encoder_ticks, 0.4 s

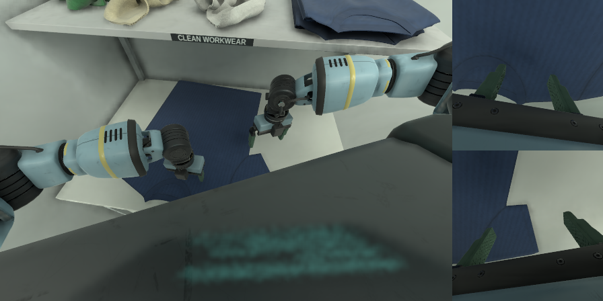R joints 108 53 -115 112 -97 69 -120, 421 -269 907, 0 0 -100, 0 -100 0, 110. L joints 89 18 -100 103 71 -79 61, 384 29 858, 1 0 -100, -46 -89 0, 68. Torso joints 486. Base. Head -17 57. Camera 121 -21 1395, 52 -16 -84, -30 -96 0
3282,2651,744,3325,950,2834,681,110,3061,2256,910,3217,2857,1150,2737,68,486,0,0,2048,1852,2700

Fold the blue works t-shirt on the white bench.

3282,2651,744,3325,950,2834,681,110,3024,2204,888,3278,2802,1129,2827,64,486,0,0,2048,1853,2699
